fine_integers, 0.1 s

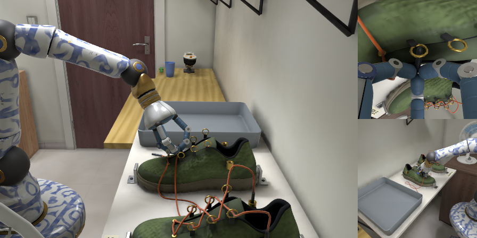R 523 86 1176, 56 -28 -78, 67 -40 62, 3, tips 0 -10 133, 9 6 133, -7 4 132. Base. Camera 642 -643 1567, -15 92 -37, 99 17 1
52296,8625,117603,21944,12696,4851,317,0,-1041,13265,865,567,13290,-692,402,13200,0,0,0

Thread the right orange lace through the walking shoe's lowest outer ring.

52485,9538,117778,21586,13609,5206,171,0,-895,13148,760,393,13239,-704,425,13218,-9,10,1
